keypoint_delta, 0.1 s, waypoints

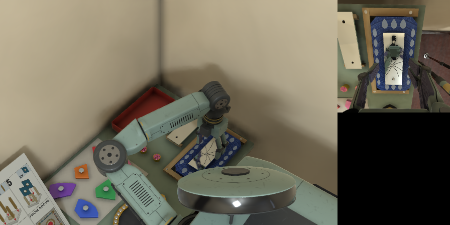R 151 1490 1124, -1 100 0, 78 0 -63, 72. Base. Camera 1559, 1 76 65, 100 -1 0

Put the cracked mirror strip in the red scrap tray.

R499502501500501499501500500 B500500500
